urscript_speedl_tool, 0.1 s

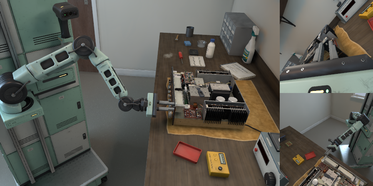R 166 680 860, 100 0 -9, -7 59 -81, 16. Camera 1603, 1 57 82, 100 -2 0

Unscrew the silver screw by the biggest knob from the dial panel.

speedl(in_tool([-0.008, 0.004, -0.011, 0.02, 0.00, 2.14]), a=5)
rq_move(217)
